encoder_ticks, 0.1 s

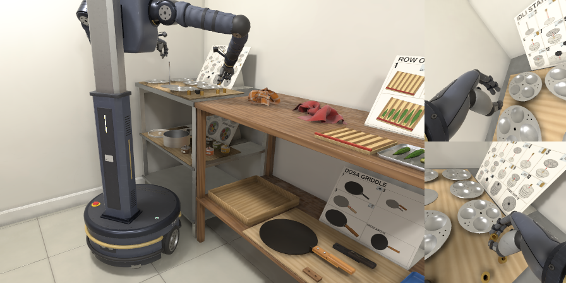R joints 5 82 -33 108 89 -25 15, 452 -347 916, -4 42 -91, 100 9 0, 12, tips 15 34 123, 24 59 125, 6 61 125, -10 40 63, -21 39 56. L joints 49 28 -51 108 13 -81 52, 618 104 1045, 30 -1 -95, -95 3 -30, 21, tips 15 -29 124, 24 -65 126, 6 -65 125, -10 -40 66, -21 -39 60. Torso joints 771. Base. Camera -1289 -903 1168, 90 30 -33, 33 -94 2
2107,2980,1672,3276,3060,1768,2222,12,15,34,123,24,59,125,6,61,125,-10,40,63,-21,39,56,2600,2365,1472,3275,2198,1128,2640,21,15,-29,124,24,-65,126,6,-65,125,-10,-40,66,-21,-39,60,771,0,0,2048

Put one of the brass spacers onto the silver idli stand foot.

2172,2935,1681,3331,2959,1672,2319,0,16,48,119,23,52,122,5,52,122,-10,40,61,-21,39,54,2601,2364,1472,3274,2199,1128,2640,21,15,-29,124,23,-64,126,6,-64,125,-10,-40,66,-21,-39,60,771,0,0,2048
